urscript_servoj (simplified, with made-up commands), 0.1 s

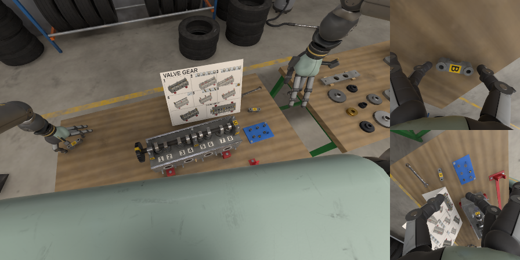R joints 122 65 -127 100 -80 12 -49, 491 -442 315, -1 0 -100, -99 17 1, 42, tips 0 -31 145, 23 103 129, 0 29 147, -23 102 129. L joints 69 55 -116 47 -48 18 49, 494 603 24, 0 0 -100, -72 69 0, 91, tips 0 55 145, 23 -103 129, 0 -54 147, -23 -103 129. Torso joints 857. Base. Camera 117 -8 783, 44 -6 -90, -13 -99 0
right: servoj([2.1326, 1.1310, -2.2246, 1.7433, -1.3994, 0.2039, -0.8487])
right: rq_move(170)
right: set_thumb([0.000, -0.031, 0.145])
right: set_index([0.023, 0.103, 0.129])
right: set_middle([0.000, 0.029, 0.147])
right: set_ring([-0.023, 0.102, 0.129])
left: servoj([1.2106, 0.9516, -2.0286, 0.8252, -0.8399, 0.3131, 0.8481])
left: rq_move(71)
left: set_thumb([0.000, 0.055, 0.145])
left: set_index([0.023, -0.103, 0.129])
left: set_middle([0.000, -0.054, 0.147])
left: set_ring([-0.023, -0.103, 0.129])
set_torso([0.857])
set_base([0.000, 0.000, 0.0000])

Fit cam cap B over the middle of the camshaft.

right: set_index([0.023, 0.102, 0.129])
left: rq_move(97)
left: set_thumb([0.000, 0.046, 0.145])
left: set_index([0.023, -0.104, 0.129])
left: set_middle([0.000, -0.047, 0.147])
set_base([0.000, 0.000, -0.0002])
